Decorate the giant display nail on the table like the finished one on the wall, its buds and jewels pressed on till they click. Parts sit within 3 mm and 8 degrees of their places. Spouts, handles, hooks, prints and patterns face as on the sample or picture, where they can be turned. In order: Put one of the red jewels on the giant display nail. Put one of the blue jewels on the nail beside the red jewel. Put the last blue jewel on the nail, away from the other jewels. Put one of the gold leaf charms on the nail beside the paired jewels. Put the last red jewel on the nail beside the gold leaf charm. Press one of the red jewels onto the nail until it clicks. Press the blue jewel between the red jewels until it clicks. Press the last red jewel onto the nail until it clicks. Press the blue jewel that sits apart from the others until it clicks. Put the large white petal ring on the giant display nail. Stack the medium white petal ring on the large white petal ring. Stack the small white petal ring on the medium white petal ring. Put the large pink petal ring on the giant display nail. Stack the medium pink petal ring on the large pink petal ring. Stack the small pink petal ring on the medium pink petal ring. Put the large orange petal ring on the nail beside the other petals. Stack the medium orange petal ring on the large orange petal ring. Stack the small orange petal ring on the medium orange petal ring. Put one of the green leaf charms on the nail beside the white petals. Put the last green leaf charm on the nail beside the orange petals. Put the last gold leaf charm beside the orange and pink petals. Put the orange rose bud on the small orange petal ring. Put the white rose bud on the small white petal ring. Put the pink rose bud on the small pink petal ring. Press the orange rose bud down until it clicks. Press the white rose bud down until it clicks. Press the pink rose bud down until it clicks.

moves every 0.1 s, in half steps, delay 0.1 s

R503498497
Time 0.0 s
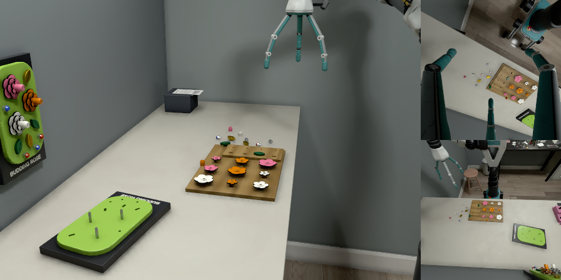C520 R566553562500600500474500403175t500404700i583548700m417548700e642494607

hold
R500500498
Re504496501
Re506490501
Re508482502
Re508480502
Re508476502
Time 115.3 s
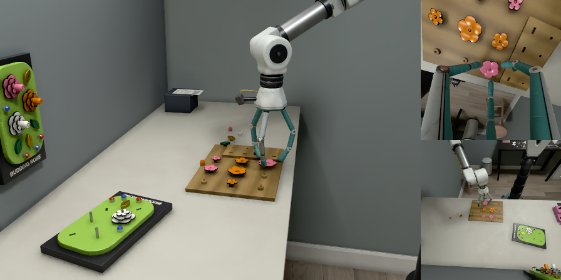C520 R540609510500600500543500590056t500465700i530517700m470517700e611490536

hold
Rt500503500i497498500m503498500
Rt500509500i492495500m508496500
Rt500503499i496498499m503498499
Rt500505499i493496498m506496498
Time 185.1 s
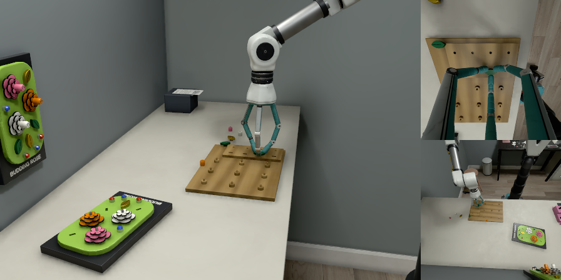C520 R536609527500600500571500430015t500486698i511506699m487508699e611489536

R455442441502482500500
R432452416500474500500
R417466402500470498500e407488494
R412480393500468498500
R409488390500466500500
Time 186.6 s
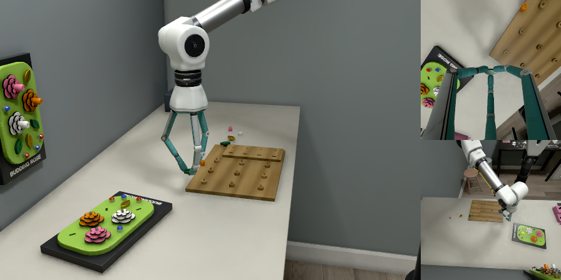C520 R485598469500600500599500487015t500486698i511507699m486507699e551489515

R411498391500466500500e405516408
R412502393500468500500
R419506401500470502500
R431512414500474502500
R450520438500480502500
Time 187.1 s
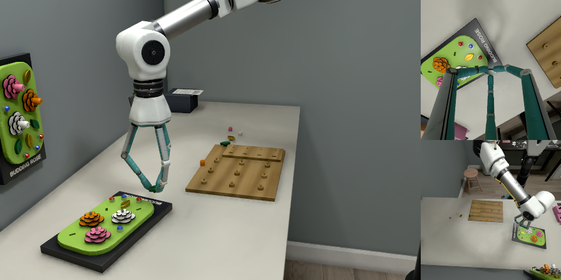C520 R469599450501600500600499508015t500486698i511507699m486507699e536492500

R470522461500488502500
R486516481m512495496
R496508491500498502500
hold
hold
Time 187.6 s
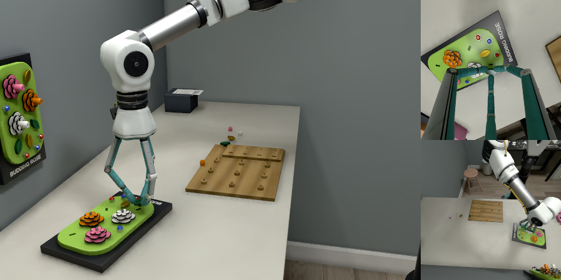C520 R463603443500600500599500515015t500486698i511507699m487508699e530496491

hold
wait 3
Rt500505499m511493495
R502496500
hold
hold
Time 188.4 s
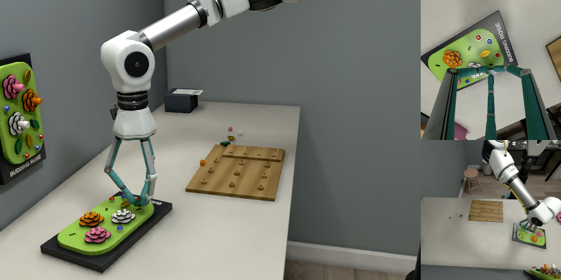C520 R463603443500600500599500515015t500486699i511506699m488507699e530496491

hold
R501498496
hold
R498500500
R494504507
R489506512500498500500
R489508514
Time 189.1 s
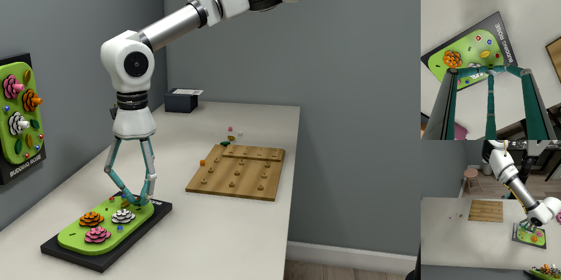C520 R462603444500600500599500515015t500486699i511506699m488507699e530496491

R490506510
R497506503
R500506498
R503508495
R503510495
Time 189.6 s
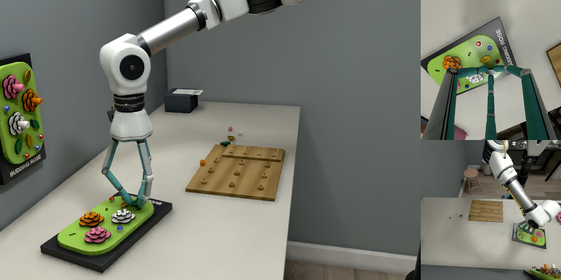C520 R461605446500600500599500516015t500486699i511506699m488507699e530498490

R503512497
R502510498
Ri492498498m509493496
hold
hold
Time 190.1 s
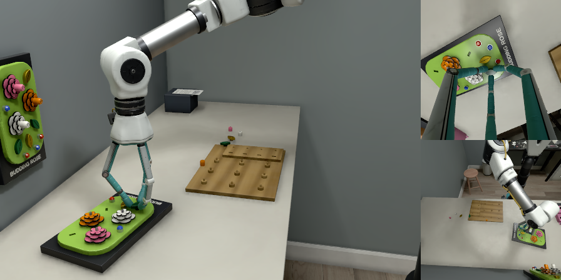C520 R461606446500600500599500516015t500486699i512506699m488508698e530498490

R504498499
R504492499
hold
R504494499
hold
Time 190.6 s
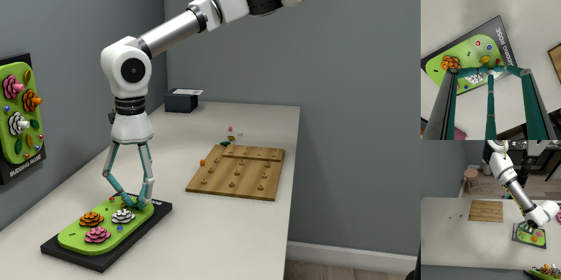C520 R461606446500600500599500516015t500486699i511506699m487507698e530498491

hold
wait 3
R499498496
hold
R499502496
R500504498
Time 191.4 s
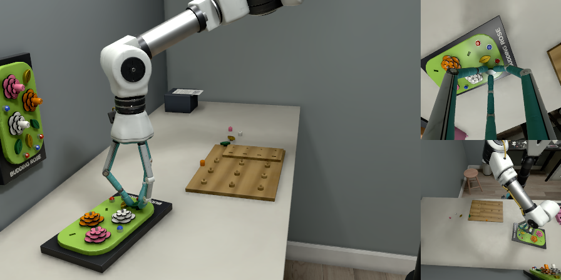C520 R461606446500600500599500516015t500486699i511506699m487507698e530498490

R502506498
R502506498t499506498m509494497
R500498498
hold
hold
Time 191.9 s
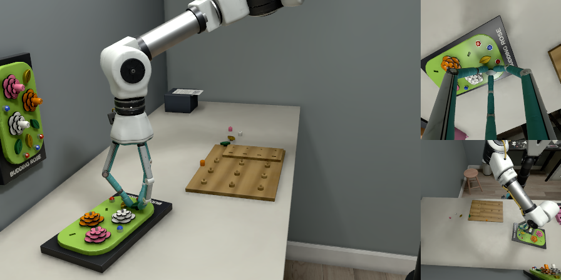C520 R461606446500600500599500516015t500486698i511507699m487507698e530498490

R503498497
hold
hold
R502498498
R504498499
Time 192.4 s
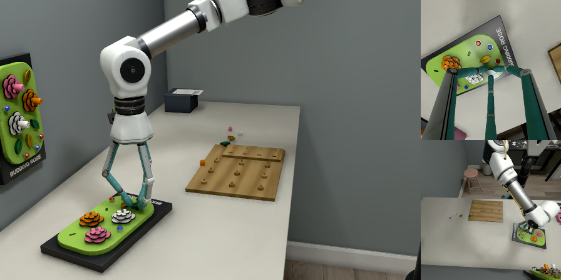C520 R461606446500600500599500516015t500486698i511507699m487507698e530498490

hold
R504498499
Ri493496497m511494496
hold
hold
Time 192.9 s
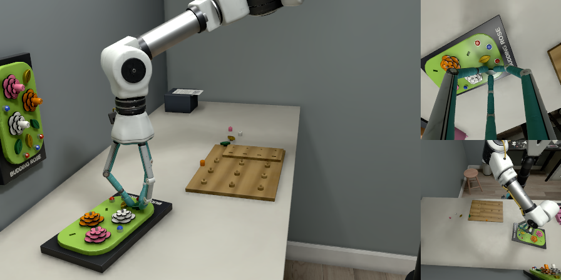C520 R461606446500600500599500516015t500486698i511507699m487507698e530498491

hold
R502498498
hold
R502500498
R502502498
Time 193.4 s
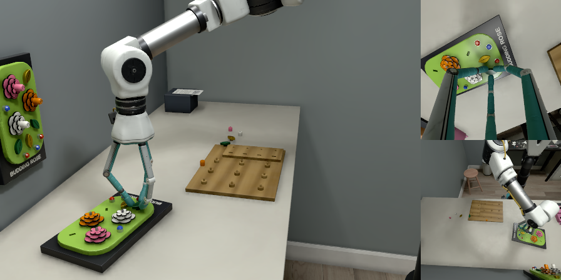C520 R461606446500600500599500516015t500486698i511506699m487508698e530498491

R502506498
R502506498
hold
hold
hold
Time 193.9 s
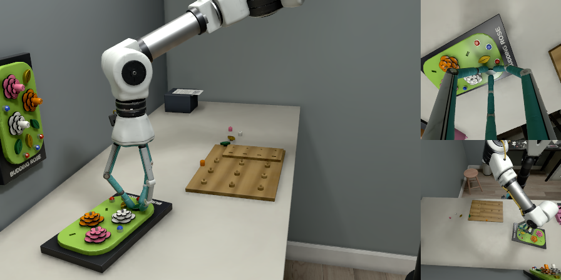C520 R461607446500600500599500516015t500486698i511506699m487508698e530499491

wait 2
R502498500
Rt499506498i493498498m511493496
hold
Rt499506498m510494496
hold
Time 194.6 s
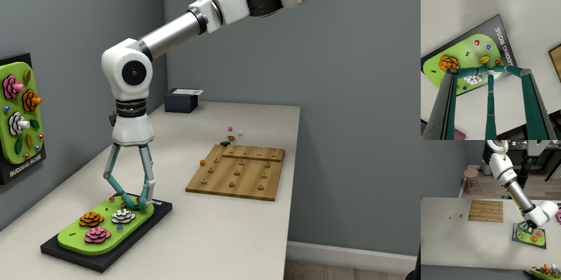C520 R461607446500600500599500516015t500486698i511506699m487507698e530499491

hold
Rt500503499i497499499m505497498
Rt500500501i500499500m500500501
Rt500499500i501501500m499500500
R502498498t500499500i502501500m499501500
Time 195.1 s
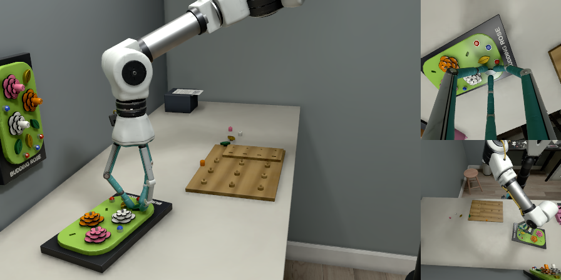C520 R461607446500600500599500516017t500485699i512506699m486508699e530499491

Rt500499499
hold
R502488498502498500500
R504470501
R512452519500492500500
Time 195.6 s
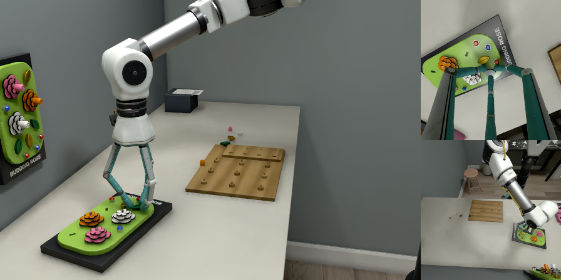C520 R462606446500600500599500517020t500483698i513507699m485509699e530498491

R528442551500484500500i502501500
R546448583500474500500t500497501i504503501m498501501
R558460611500468500500
R564474622500464498500t500497501
R567484627500462498500m499501500
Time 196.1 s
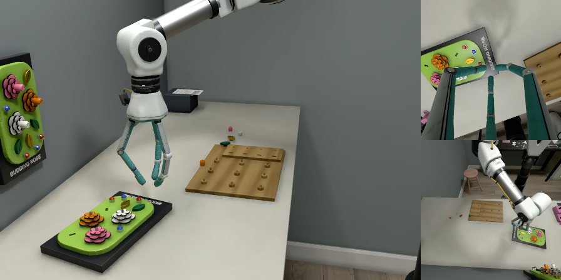C520 R470597463499600500594500533026t500481699i517510700m484509700e541491506

R567492627500462498500
R569496627500460500500
R566496629500460500500e590490568
R566496629500460500500
R566494629500462498500
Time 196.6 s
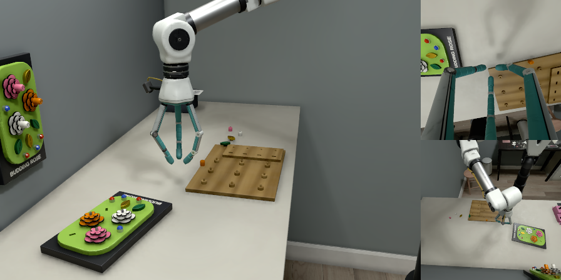C520 R482596487500600500583500555027t500480699i517510700m483510700e556490519

R566496629500462498500
R568496629500462498500
R568496629500460500500
R568496629500460500500
R568496629502460500500e578496529
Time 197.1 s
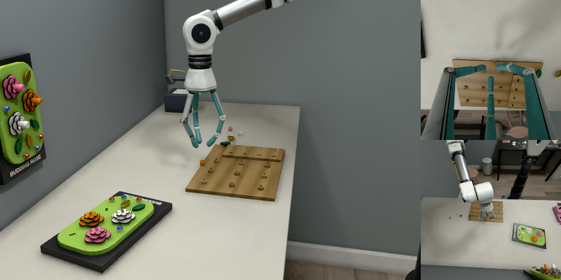C520 R497596516500600500563500578027t500480699i517510700m483510700e579489531

R566498629502462500500
R566500629502462500500
R564504622500464500500
R560510611500466500500
R549516588500472500500
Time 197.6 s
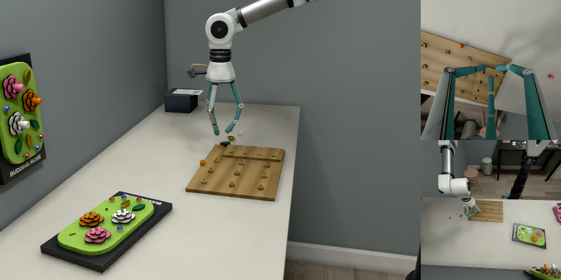C520 R510597542500600500541500591027t500480699i517510700m483510700e593489534

R534522560502480498500
R520518533502488500500
hold
R503502503
hold
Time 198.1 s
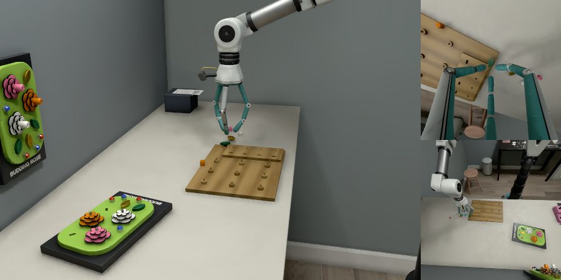C520 R515600550500600500532500595027t500480699i517510700m483510700e596490535

hold
R501498496
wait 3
R501496494
hold
hold
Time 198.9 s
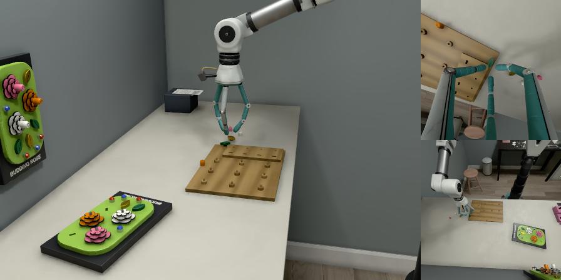C520 R515601550500600500532500595027t500480699i517510700m483510700e596490535

hold
hold
R498502498499496496500
R494510499498492489500
R486520499495486485500
R482526498494482480500
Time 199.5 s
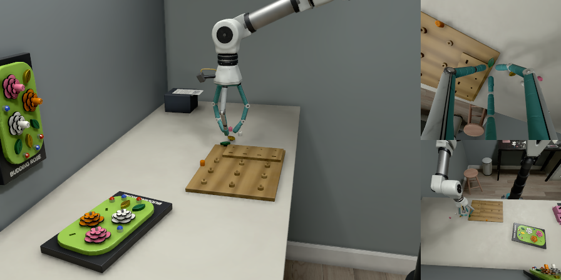C520 R514602550504600499529500596027t500480699i517510700m483510700e591492534

R484530499496482483500
R489532496497486487500
R495532497
R500528498
R502518498
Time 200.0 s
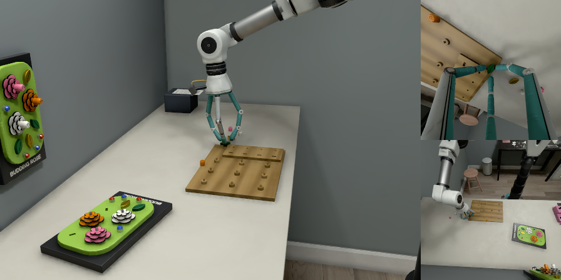C520 R512609550513599497520501598027t500480699i517510700m483510700e581496531

R502508498500500500500
hold
Rt500503500i497498500m502498500
Rt500505500i495497500m504497500
Rt500505500
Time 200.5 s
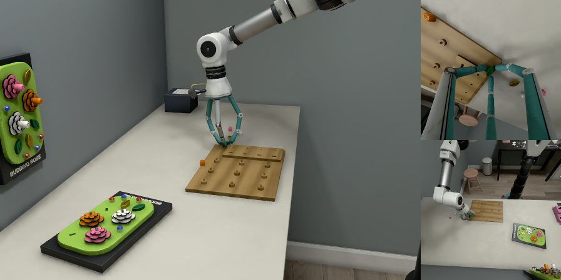C520 R512611550513599497520501598022t500483699i514508700m485509700e580497530

Rt500505500i496498500m505498500
Rt500503499i496497498m504498499
Rt500506497i490494496m509495496
Rt500507497i489493496m510494496
Ri491494496m509494496
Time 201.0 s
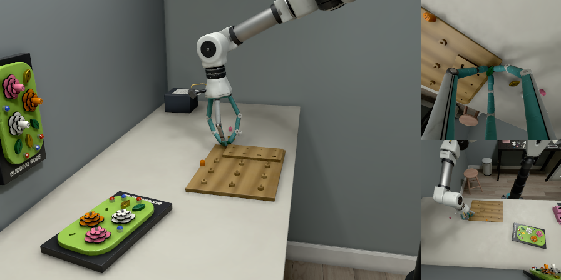C520 R512610550513599497520501598016t500485699i512507699m488507699e580497530

Rm508494497
hold
hold
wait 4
R499478494
R495462487502504500500
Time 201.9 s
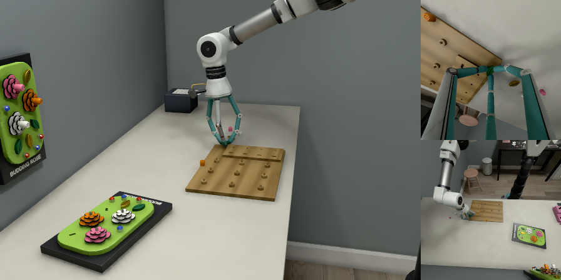C520 R512611550513599497520501598015t500485699i511507699m488507699e580497530

R478448459502512500500
R462446428504522501500
R444454400504532501500t500508498i493494497m507493497
R434466386506536501500
R430478379505538503500e447488478
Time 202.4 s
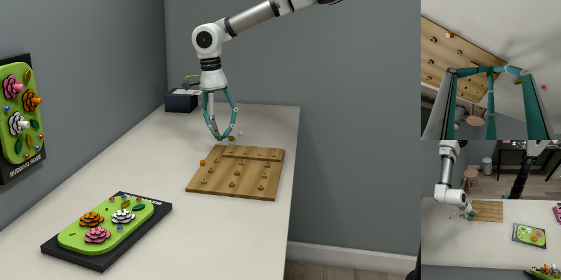C520 R507602541512599497530499595015t500485699i511507699m488507699e579493530

R431488375505540503500
R431492375505540503500
R431492373503540503500
R429494374503540505500
R429494374503540505500
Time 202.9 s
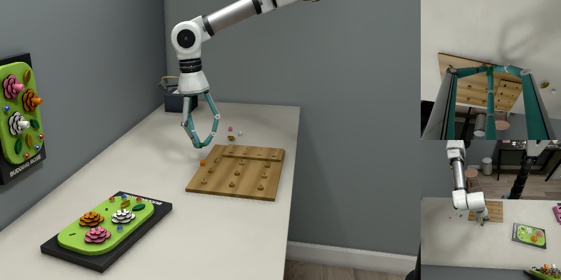C520 R492600517510600498555496584015t500485699i511507699m487506699e567492525

R431494375503540505500
R429494374503540505500
R429492374503540505500e421500440
R429492374503540505500e418502433
R429492374505540505500i494493498
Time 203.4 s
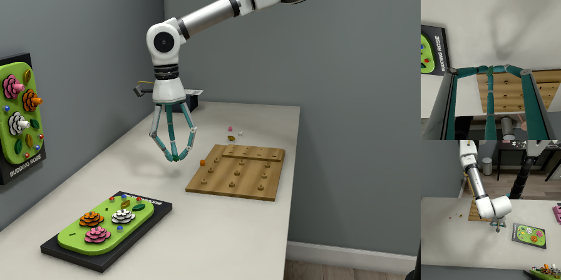C520 R476599492506600498576497565015t500485699i511507699m487506699e552493516

R431494375503540505500
R431494375503540505500
R430494377503540505500
R430496377503540505500
R430500377503540505500
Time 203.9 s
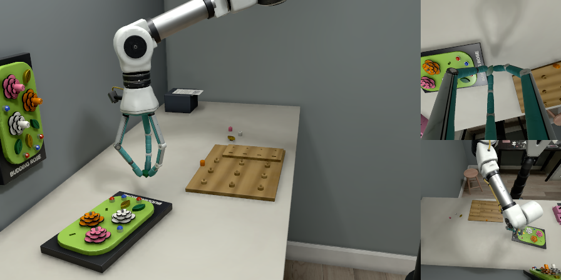C520 R460598465503600499592497538015t500485699i512506699m488506699e533494496

R436506386501536506500
R446512400501532506500
R460518428501522504500
R477522454502514502500
R489516477500508502500
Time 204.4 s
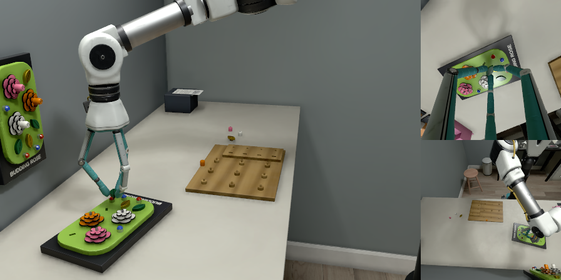C520 R448600446500600500598500517015t500485699i512506699m488506699e525497481

R496508491500504502500
R501500496
hold
hold
hold
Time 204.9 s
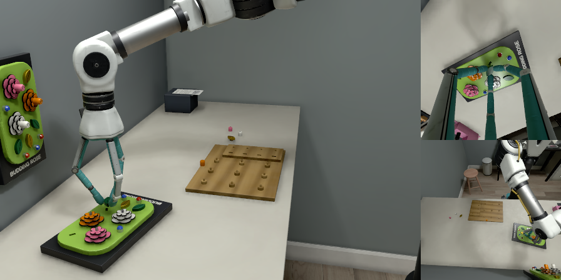C520 R446603443500600500599500514015t500485699i512506699m488506699e523499478

hold
hold
R500498498
Rt500508497i493494497m506493497
hold
R502498498
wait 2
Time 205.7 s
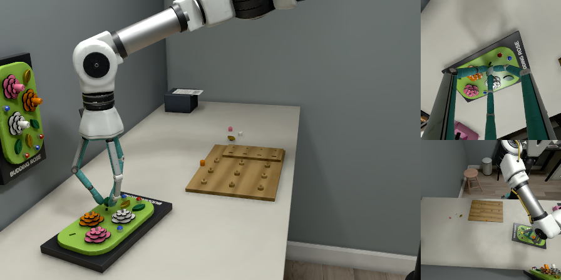C520 R446603443500600500599500514015t500485699i512506699m487506699e523499478

R497502505
R494506511
R491508514
R491508512
R494506509
R498506502
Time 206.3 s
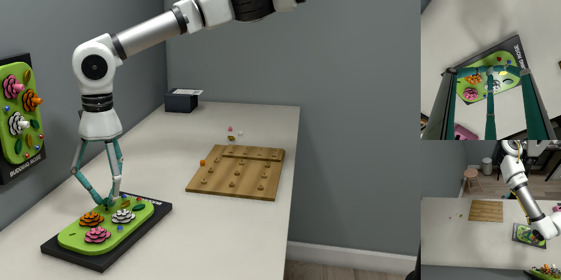C520 R445604446500600500599500514015t500484699i512506699m487506699e523501477

R503506497
R503508495
R503510495
R503508497
R502506498
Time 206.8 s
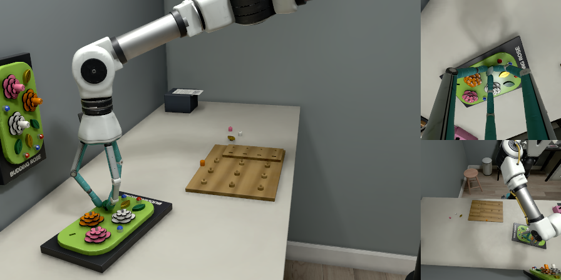C520 R445606446500600500599500514015t500485699i512506699m487506699e523502476

hold
hold
hold
Rt500506498i495495498m505495498
Rt500502499i498498499m502498499
Rt500499500i501500500m499500500
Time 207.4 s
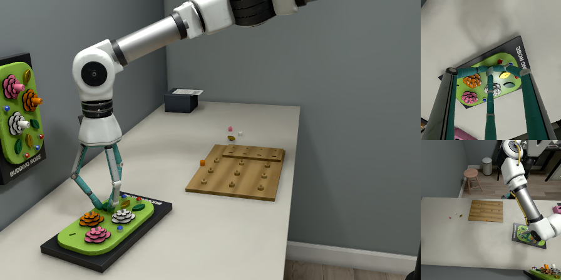C520 R445607446500600500599500514016t500484699i511506699m487506699e523503476

Rt500499500i501501500m499501500
Rt500498500i502501500m498501500
hold
R502494498
R504478499t500501500
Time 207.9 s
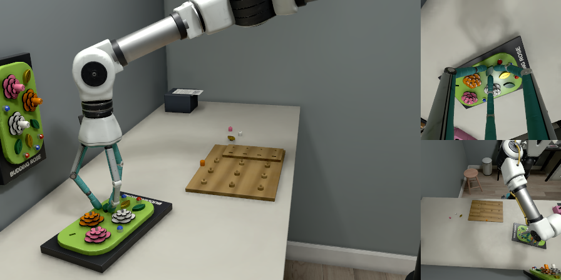C520 R445607446500600500599500514021t500482699i514507699m485507699e523503476

R507460506i502501500
R523446534500504500500i502502500m499501500
R543444566500506500500t500498500i503502500m498502500
R561454597500510498500
R571468616500510498500i502501500m499502500e562464610
